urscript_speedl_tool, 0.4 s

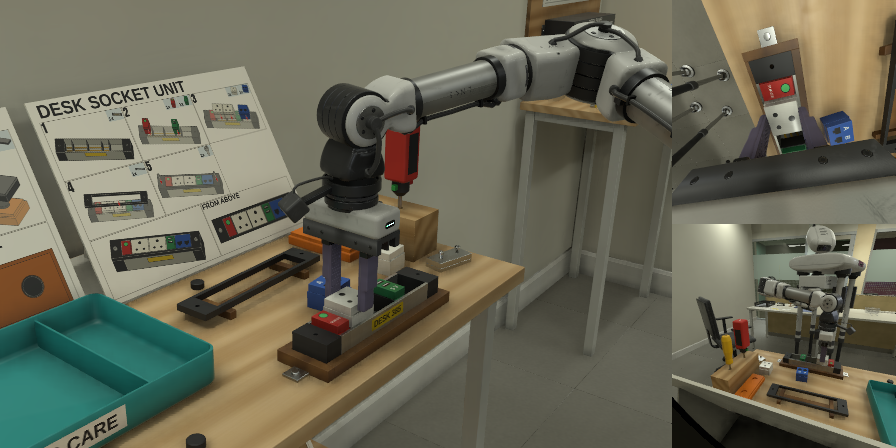R 19 413 852, -1 100 1, -78 -1 62, 40. Base. Camera 1281, 0 35 94, 100 -1 0

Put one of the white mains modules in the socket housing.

speedl(in_tool([0.000, 0.000, 0.027, 0.00, 0.00, 0.00]), a=5)
rq_move(184)
set_base([0.000, 0.000, 0.000])
